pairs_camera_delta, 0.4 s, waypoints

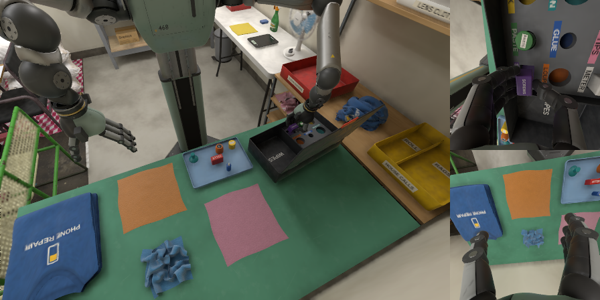R -340 -1 576, 0 59 81, 93 -29 21, 126, tips 0 -75 145, 23 74 147, 0 74 147, -23 74 147. L 339 -115 985, -10 42 90, 43 84 -34, 24, tips 0 21 145, 23 -17 146, 0 -21 147, -23 -19 147. Base. Camera 820, 0 -59 -81

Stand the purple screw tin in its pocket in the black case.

R: position x=+0 y=+0 z=+0 | L: position x=-3 y=+6 z=+8 rotation rx=-0.5 ry=+0.6 rz=+1.8 grip=-15 thumb thumb_x=+0 thumb_y=-6 thumb_z=-2 index index_x=+0 index_y=-2 index_z=+0 middle middle_x=+0 middle_y=+7 middle_z=-2 ring ring_x=+0 ring_y=+4 ring_z=-1 | base forward=+0 left=+0 turn_left=+0.0
